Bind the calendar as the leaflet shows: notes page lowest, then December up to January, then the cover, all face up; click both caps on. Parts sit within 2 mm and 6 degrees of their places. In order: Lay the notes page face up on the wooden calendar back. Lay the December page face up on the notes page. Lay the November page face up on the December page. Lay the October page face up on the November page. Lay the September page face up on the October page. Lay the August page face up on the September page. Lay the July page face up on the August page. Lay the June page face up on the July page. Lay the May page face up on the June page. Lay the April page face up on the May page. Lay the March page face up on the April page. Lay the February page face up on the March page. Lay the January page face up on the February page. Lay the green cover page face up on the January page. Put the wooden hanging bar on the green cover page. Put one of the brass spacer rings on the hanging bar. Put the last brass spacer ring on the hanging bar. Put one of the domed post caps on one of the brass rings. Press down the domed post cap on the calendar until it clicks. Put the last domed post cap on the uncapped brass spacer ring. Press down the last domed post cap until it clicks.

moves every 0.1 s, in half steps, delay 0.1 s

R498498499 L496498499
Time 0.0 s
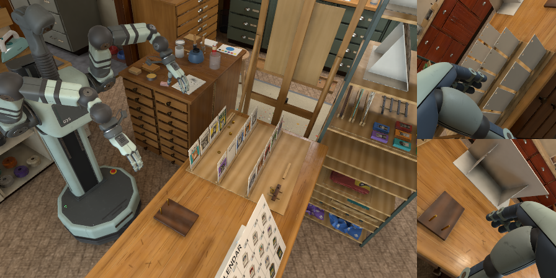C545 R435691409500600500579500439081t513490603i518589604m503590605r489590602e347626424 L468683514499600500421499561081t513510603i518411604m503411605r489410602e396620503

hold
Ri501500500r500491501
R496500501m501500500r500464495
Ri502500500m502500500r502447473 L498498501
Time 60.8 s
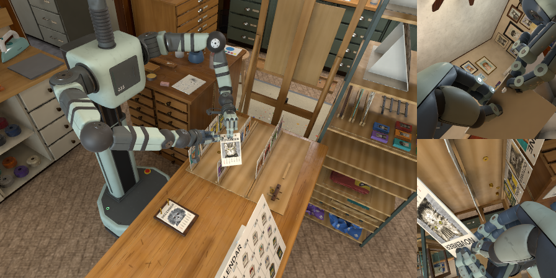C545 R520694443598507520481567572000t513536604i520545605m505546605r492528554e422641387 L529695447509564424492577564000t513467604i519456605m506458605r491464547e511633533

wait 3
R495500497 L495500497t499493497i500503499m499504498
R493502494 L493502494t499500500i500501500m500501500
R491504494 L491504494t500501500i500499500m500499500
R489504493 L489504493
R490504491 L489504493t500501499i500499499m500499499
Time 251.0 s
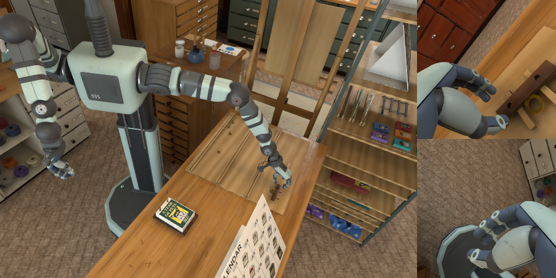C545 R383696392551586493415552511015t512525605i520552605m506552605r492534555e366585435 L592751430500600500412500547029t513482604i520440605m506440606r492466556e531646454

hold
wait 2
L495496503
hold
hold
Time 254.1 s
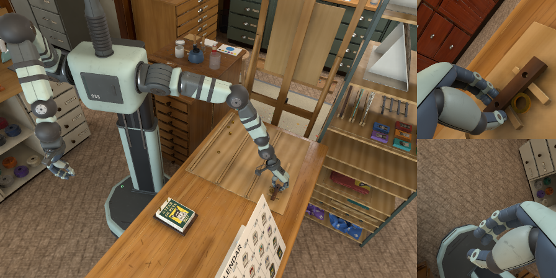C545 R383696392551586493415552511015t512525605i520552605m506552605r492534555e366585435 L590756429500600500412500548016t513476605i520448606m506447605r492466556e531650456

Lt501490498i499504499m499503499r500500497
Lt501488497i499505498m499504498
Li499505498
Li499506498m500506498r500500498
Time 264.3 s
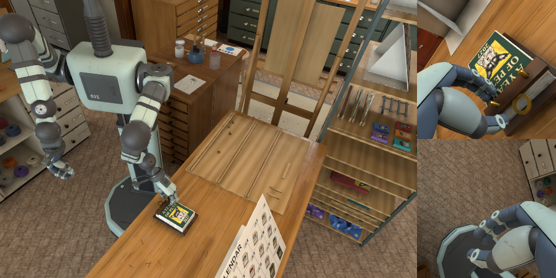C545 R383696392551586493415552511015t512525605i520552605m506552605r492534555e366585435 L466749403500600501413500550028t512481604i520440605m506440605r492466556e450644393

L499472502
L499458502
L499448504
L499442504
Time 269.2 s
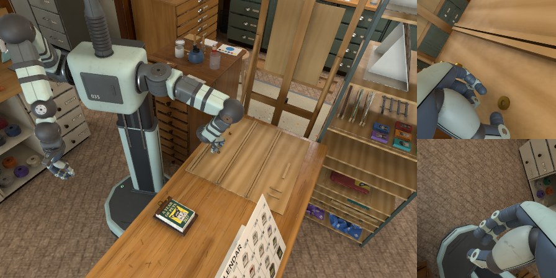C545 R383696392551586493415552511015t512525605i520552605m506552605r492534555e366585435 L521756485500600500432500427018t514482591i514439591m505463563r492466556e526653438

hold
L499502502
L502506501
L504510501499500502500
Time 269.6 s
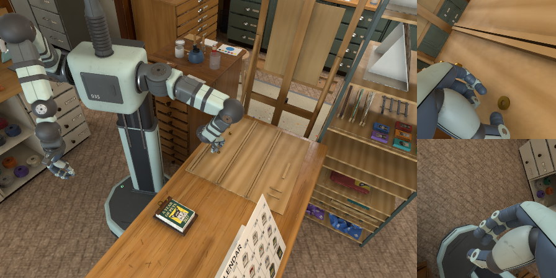C545 R383696393551586493415552511015t512525605i520552605m506552605r492534555e366585435 L521756485500600500432500427018t514482591i514439591m505463563r492466556e526653438

L503510503
L501510502
L500510500
L499510502
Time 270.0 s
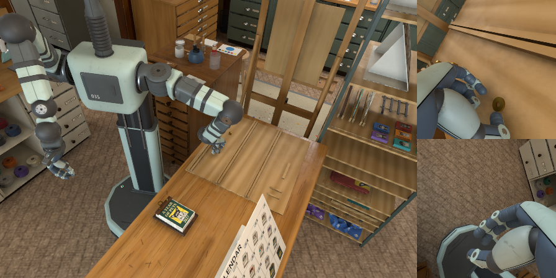C545 R383696393551586493415552511015t512525605i520552605m506552605r492534555e366585435 L522759485499600500432499427018t514482591i514439591m505463563r492466556e525654437

L499510502
L498510501
L498510501
L499510502
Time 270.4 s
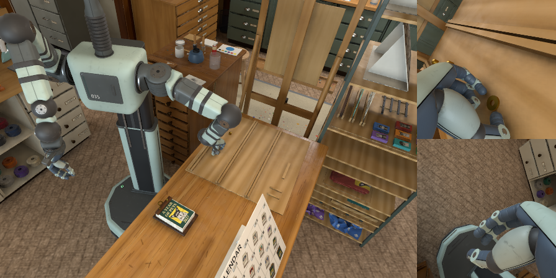C545 R383696392551586493415552511015t512525605i520552605m506552605r492534555e366585435 L522761485499600500432499427018t514482591i514439591m505463563r492466556e524657436

L498498501
Lt499500500
hold
hold
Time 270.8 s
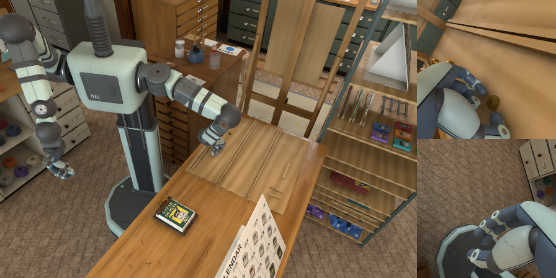C545 R383696393551586493415552511015t512525605i520552605m506552605r492534555e366585435 L522761485499600500432499427018t514482590i514439591m505463563r492466556e524657435

hold
hold
Lt501499500i500501500
Lt501495500i500504500
hold
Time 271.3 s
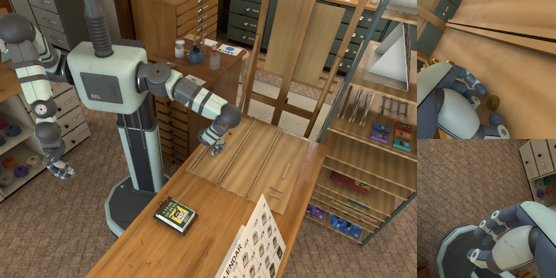C545 R383696392551586493415552511015t512525605i520552605m506552605r492534555e366585435 L522761485499600500432499427018t514482590i514439591m505463563r492466556e524657435

Li500504500
Li500504500
Lt500499500i501504500
Lt500498500i500504500
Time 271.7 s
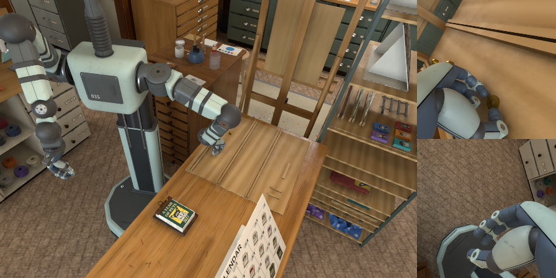C545 R383696392551586493415552511015t512525605i520552605m506552605r492534555e366585435 L522761485499600500432499427010t514477590i514444591m505463563r492466556e524657435

Lt500497500i500504500
Lt500497500i500504500
Lt500497500i500504500
Lt500501500i500501500
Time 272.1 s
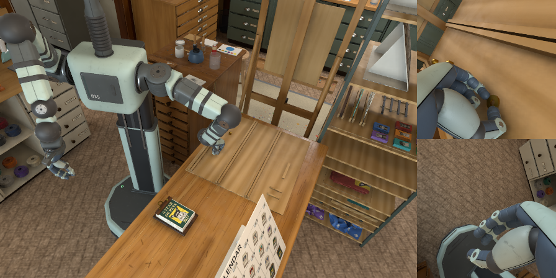C545 R383696392551586493415552511015t512525605i520552605m506552605r492534555e366585435 L522761485499600500432499427006t515474590i515449591m505463563r492466556e524657435

Lt500499499i500502499m500500498r500500498
L499502502t500497498i500503498m500500497
Li501504498r500500497
Lt501496499m500500497
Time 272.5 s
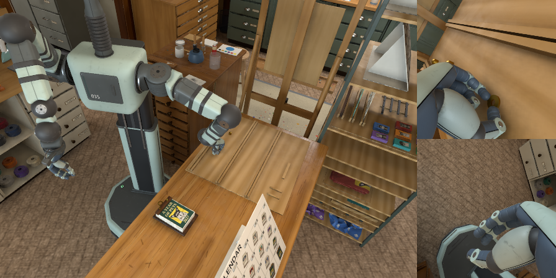C545 R383696392551586493415552511015t512525605i520552605m506552605r492534555e366585435 L522761485499600500432499427006t514475590i515450591m505463561r492466555e524657435

Lr500500498
Lm500500497r500500498
L498502499r500500498
hold
Lm500500497r500500498
hold
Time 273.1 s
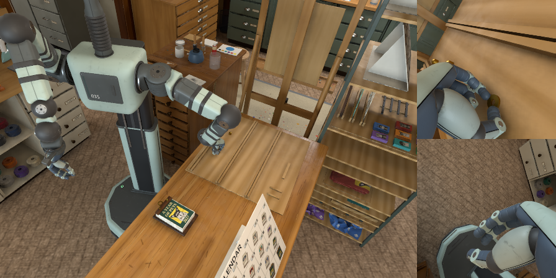C545 R383696392551586493415552511015t512525605i520552605m506552605r492534555e366585435 L522761485499600500432500427006t515475590i515450591m505463557r492466551e524658435

L500500500
Lm500499499r500499499
hold
hold
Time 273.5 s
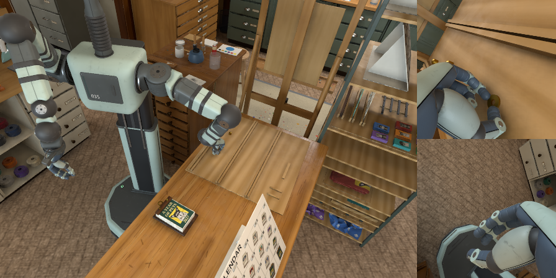C545 R383696392551586493415552511015t512525605i520552605m506552605r492534555e366585435 L522761485499600500432499427006t515475590i515450591m505463554r492466549e524657435

L498494501t501495498i501505498r500499499
L498486501
L499482504t501494497m500500499r500499499
L501480502t500495498r500499499
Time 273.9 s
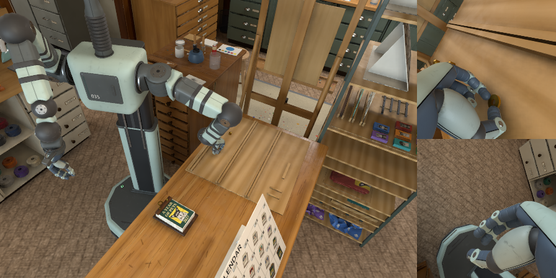C545 R383696392551586493415552511015t512525605i520552605m506552605r492534555e366585435 L522759485499600500432499427006t515475590i516450591m505462554r492464548e525656436

L499476502501500498500t500496499i500503499
L498470501t500497499m500500502r500501501
L494460498500500500500r500501502e506464502
L490452491500502500500m500501503e491460464
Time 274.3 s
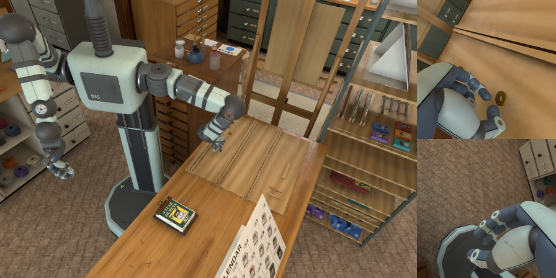C545 R383696392551586493415552511015t512525605i520552605m506552605r492534555e366585435 L522754485500600500432500427003t515473590i515452591m505462554r492464548e527651440

L475458462500512500500t500498500i500502500e474480440
L457470435501520498500t500500501i500500501m500501507r500502507
L466486450501514498500t499497501i500503501
L484496481t499496501i500504501r500501505
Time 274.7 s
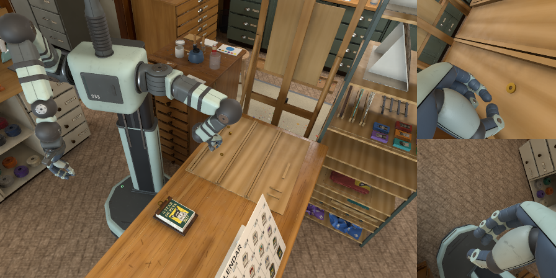C545 R383696392551586493415552511015t512525605i520552605m506552605r492534555e366585435 L516746476500600500425500434000t515471590i516453591m505464559r492466553e523647429

Lt500495500i501505500
Lt500495500
Lt500496500
Lt500500499
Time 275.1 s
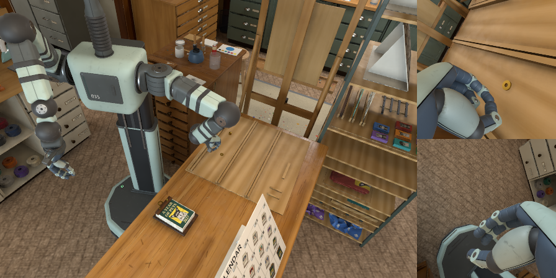C545 R384696393551586493415552511015t512525605i520552605m506552605r492534555e366585435 L516746475500600500425500434000t514467591i516457592m505464562r492466556e521648427

Lt500498498i500504498m500500499r500500498
L499500502500502500500i500503498m500500498
L508506508500510500500t500503500i499496499m500500499r500500499
L517514515500520500500t500511501i498487500m500500501r500500501
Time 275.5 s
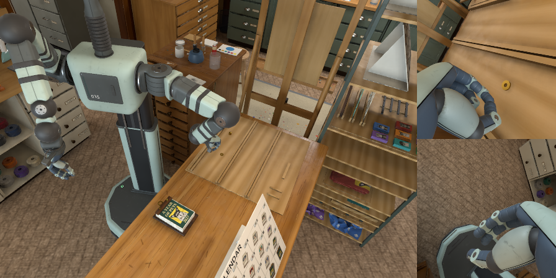C545 R383696392551586493415552511015t512525605i520552605m506552605r492534555e366585435 L516746475500600501424500435000t514467590i516458592m506464561r492466554e521648427

L522522518498528499500t500514500i498483500
L528524520498534499500t500512500
L530526520500536500500i499493500
L528524520500536500500
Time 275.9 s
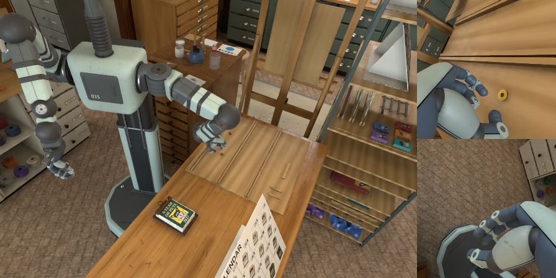C545 R383696392551586493415552511015t512525605i520552605m506552605r492534555e366585435 L521751479500600500412500453015t514480590i514441591m505464562r492466555e522653430

L523518516500530500500
L517512513500522500500
hold
hold
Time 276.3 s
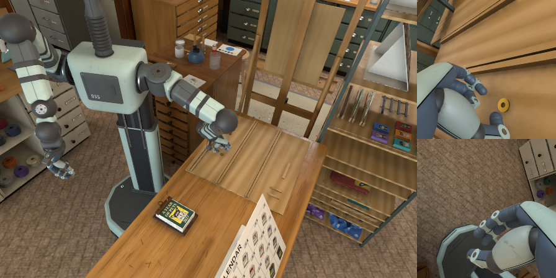C545 R383696392551586493415552511015t512525605i520552605m506552605r492534555e366585435 L526755482500600500404500471018t514482590i514439592m505464562r492466555e520659430

L498500501498500499500
hold
hold
L498500501
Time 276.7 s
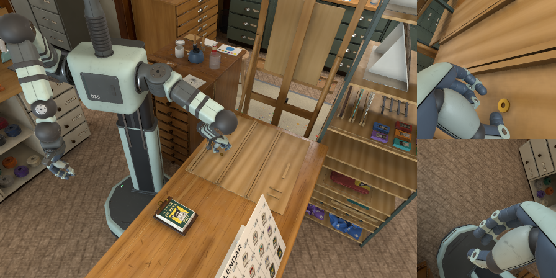C545 R383696392551586493415552511015t512525605i520552605m506552605r492534555e366585435 L526755482500600500404500471018t514482590i514439592m505464562r492466555e520659429

L498504499
L498508499
L498510499
L500510500
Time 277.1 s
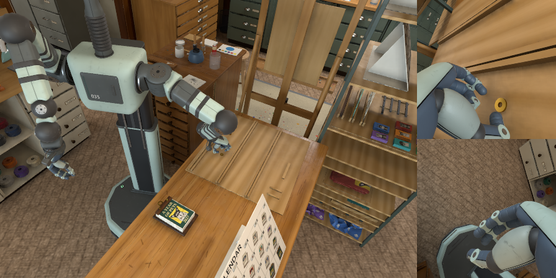C545 R383696392551586493415552511015t512525605i520552605m506552605r492534555e366585435 L526757481500600500404500471018t514482590i514439592m505464562r492466555e520660430

L500510500
L498510501
L498510501
L499510504
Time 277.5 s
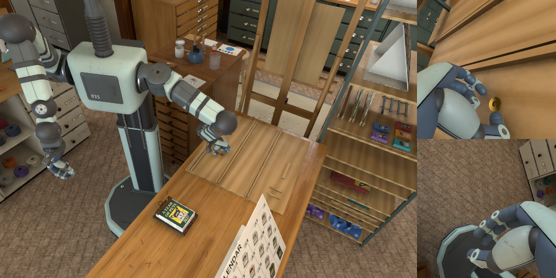C545 R383696392551586493415552511015t512525605i520552605m506552605r492534555e366585435 L526759481500600500404500471018t514482590i514439592m505464562r492466555e520661431

L498512501
L498512501
L498510501
L498498501
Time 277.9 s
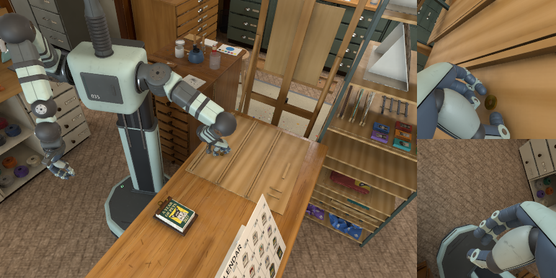C545 R383696392551586493415552511015t512525605i520552605m506552605r492534555e366585435 L526761481501600500404501471018t514482590i514440591m505464562r492466555e520664431

hold
hold
hold
hold
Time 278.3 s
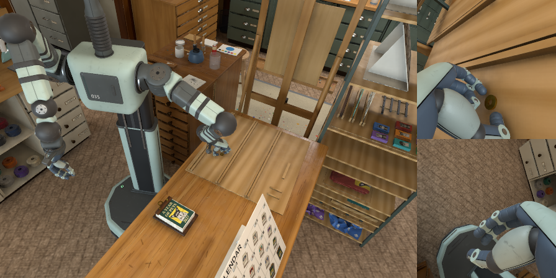C545 R383696392551586493415552511015t512525605i520552605m506552605r492534555e366585435 L526761481500600500404500471018t514482590i514440591m505464562r492466555e520663431

hold
Lt500498500i500502500
Lt500495500i500505500
hold
Li500505500
Lt500498500i500505500
Lt500498500i500505500
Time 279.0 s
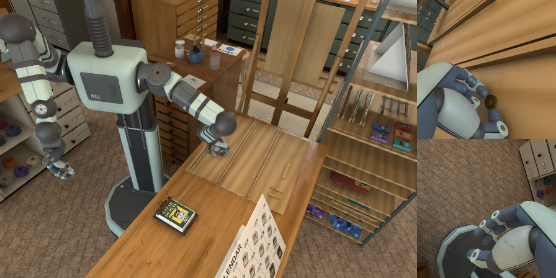C545 R383696392551586493415552511015t512525605i520552605m506552605r492534555e366585435 L526761481500600500404500471011t514478590i514445591m505464562r492466555e520663431

Lt500498500i500505500
Lt500497500i500505500
Lt500501500i500501500
Lt500498499i500502499r500500499
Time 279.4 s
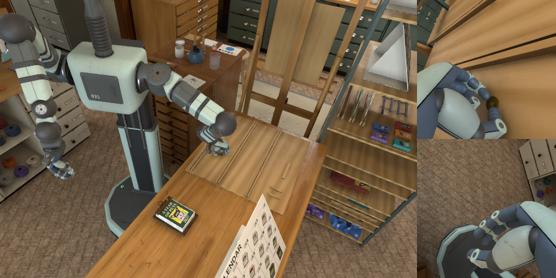C545 R383696392551586493415552511015t512525605i520552605m506552605r492534555e366585435 L526761481500600500404500471006t514476591i515450592m506464562r492466555e520663431

Lt501497498i501503498m500500497r500500497
hold
L499502502t501496499i501504499
Lm500500497r500500498
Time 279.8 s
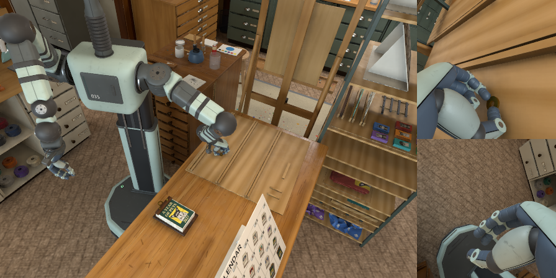C545 R383696392551586493415552511015t512525605i520552605m506552605r492534555e366585435 L526761481500600500404500471006t515475590i515450591m506464559r492466553e520663431

Lr500500498
L500500500i500504498m500500497r500500498
hold
Lm500500498r500499498
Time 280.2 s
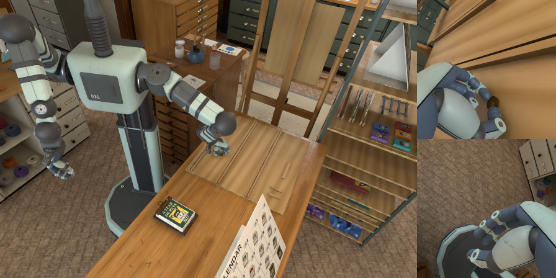C545 R383696392551586493415552511015t512525605i520552605m506552605r492534555e366585435 L526761481500600500404500471006t514475591i515450592m506464556r492466550e520663431

L499502502
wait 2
L499494502
L499488502t500495498i501505498m500499499r500499499
L499482502i501505498
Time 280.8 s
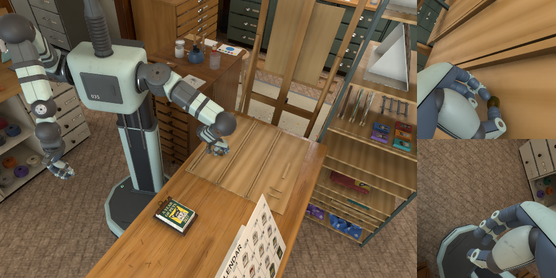C545 R383696392551586493415552511015t512525605i520552605m506552605r492534555e366585435 L526760481500600500404500471005t515475591i515450591m506464555r492465549e520663431

L498480501t500494498i501506498m500499499
L498476501t501494497m500499499r500499499
L498470501
L496460499
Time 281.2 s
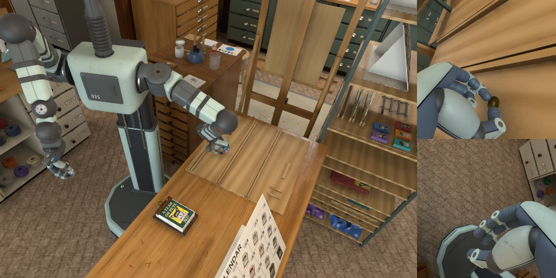C545 R383696392551586493415552511015t512525605i520552605m506552605r492534555e366585435 L526757481500600500404500471006t514475591i515451592m506462553r492464548e521660430

L492452492
L475460471500504500500e484476467
L458474448500506500500e470498457
L446484428500508500500e435532431
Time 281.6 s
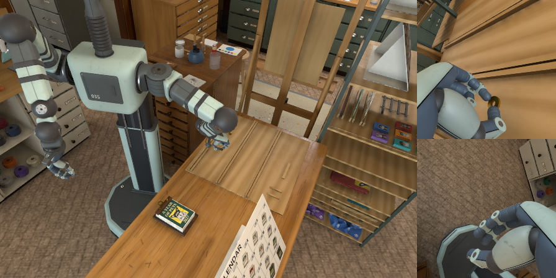C545 R383696393551586493415552511015t512525605i520552605m506552605r492534555e366585435 L524748478500600500404500472006t515475590i515450592m506462553r492464547e519654425

L440488420501510498500e405546411
L435492415501512498500e392538416
L435492415498512499500e403508429
L437492417498510499500e416484443
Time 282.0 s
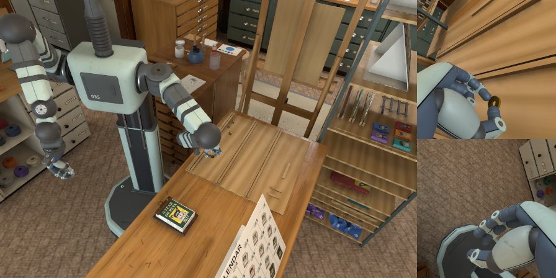C545 R383696392551586493415552511015t512525605i520552605m506552605r492534555e366585435 L512745461500600501402500479006t515475590i515450592m506462553r492464547e502660409

L436492419500510500500e422466451
L436492419500510500500e417454454
L435492417500510500500e423448463
L435492417501510498500
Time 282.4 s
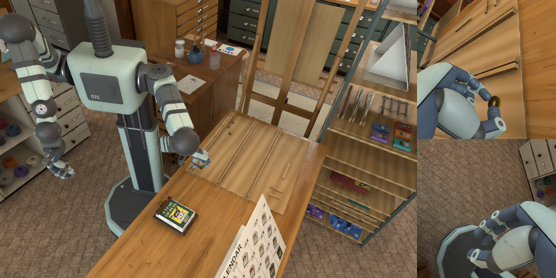C545 R384696393551586493415552511015t512525605i520552605m506552605r492534555e366585435 L499744443499600500401499487006t515475590i515450592m506462553r492464547e484654398

L437492417500510500500
L437490415500512500500
L437490417500512500500t500494498i502507496
L437490417500510500500
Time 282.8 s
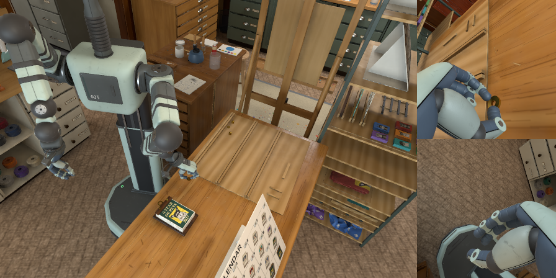C545 R383696392551586493415552511015t512525605i520552605m506552605r492534555e366585435 L486742425500600501400500494006t515475590i515450592m506462553r492464547e472643393

L437492415498510499500e470470496
L437492417498510501500
L437492417499510502500
L443498425500510500500
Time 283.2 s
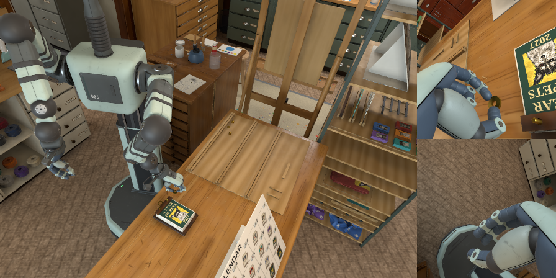C545 R383696392551586493415552511015t512525605i520552605m506552605r492534555e366585435 L473741406500600500400500502006t515475591i516451592m506462553r492464547e465637392

L454512440500508500500
L468520463498506499500
L486522484
L499516498
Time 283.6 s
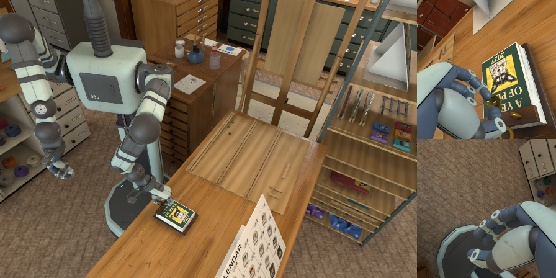C545 R383696392551586493415552511015t512525605i520552605m506552605r492534555e366585435 L463743393500600500400500508006t515475591i516451592m506462553r492464547e457637392

hold
hold
hold
L497498503
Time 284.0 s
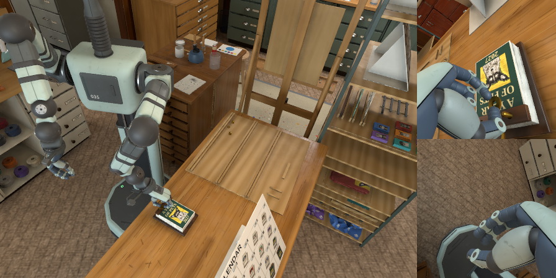C545 R383696392551586493415552511015t512525605i520552605m506552605r492534555e366585435 L463745393500600500400500508006t515475591i516451592m506462553r492464547e456638392

L486502505499500502500
L480504507
L484504506
L493504502
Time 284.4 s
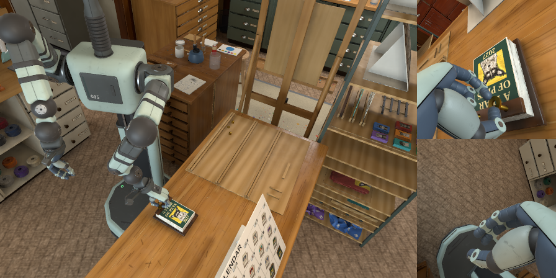C545 R383696392551586493415552511015t512525605i520552605m506552605r492534555e366585435 L460746393499600500400499508006t515475591i516451592m506462553r492464547e455639392

hold
L501502502
L501504504
L499506502
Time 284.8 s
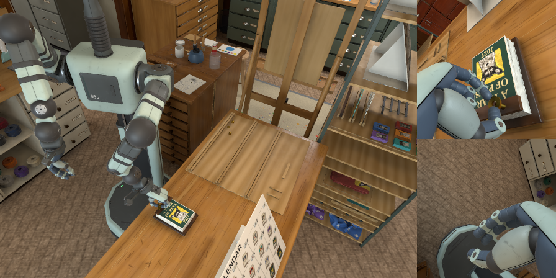C545 R383696392551586493415552511015t512525605i520552605m506552605r492534555e366585435 L460746393499600500400499508006t515475591i516451592m506462553r492464547e454640392

L498506501
L499506502
L499508502
L499508502
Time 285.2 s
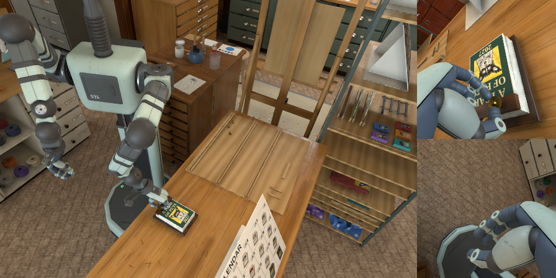C545 R383696392551586493415552511015t512525605i520552605m506552605r492534555e366585435 L460748393499600500400499508006t515475591i516451592m506462553r492464547e454641392

L499508502
L499506502
hold
hold
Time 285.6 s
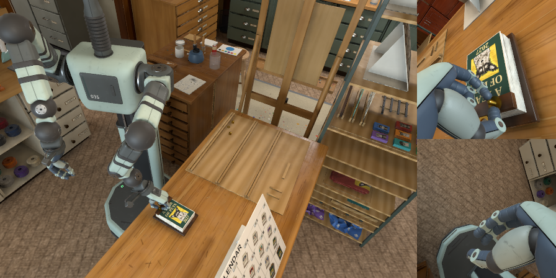C545 R383696392551586493415552511015t512525605i520552605m506552605r492534555e366585435 L460750393499600500400499508006t515475591i516451592m506462553r492464547e453643392

hold
Lt501497499i500503499
Lt501500500i500501500
Lt500501500i500499500
hold
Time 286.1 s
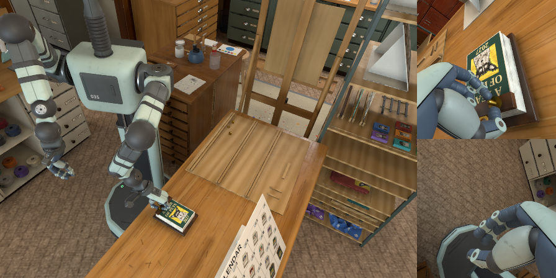C545 R383696392551586493415552511015t512525605i520552605m506552605r492534555e366585435 L460750393499600500400499508006t515475591i516451592m506462553r492464547e453643392

Lt499502500i500498500
Lt499504500i499494500m500501504r500501504
Lt499506500i498491500m500500505
Lt499506500i498491499m500500505r500501504
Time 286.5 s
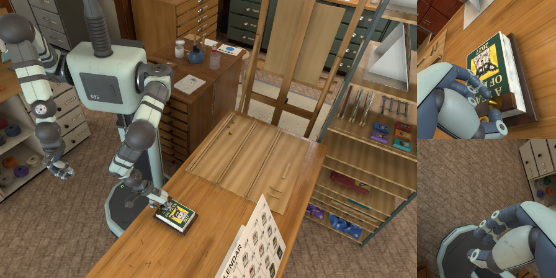C545 R383696392551586493415552511015t512525605i520552605m506552605r492534555e366585435 L460750393499600500400499508011t514479591i516447592m506463555r492464549e453643392

Lt500503499m500500505r500501504
Li499497500m500501504r500501504
Lt500499500r500501503
L499494504m500501502
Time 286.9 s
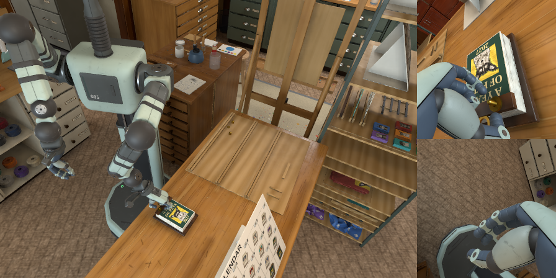C545 R383696392551586493415552511015t512525605i520552605m506552605r492534555e366585435 L460750393499600500400499508019t514483590i514439591m506463561r492466554e453643392

L499488504
L499482502r500500501
L499472502
L499458502
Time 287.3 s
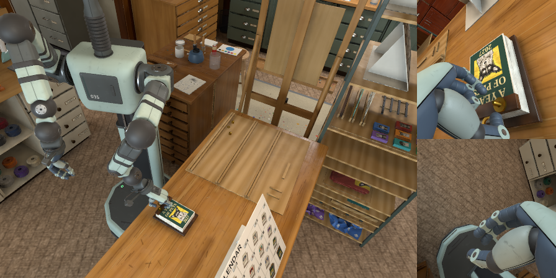C545 R383696392551586493415552511015t512525605i520552605m506552605r492534555e366585435 L460747393499600500400499508018t514482591i514439592m506464563r492466555e454641392

L499446502
L499436502e496436507
L499440504
L499450504
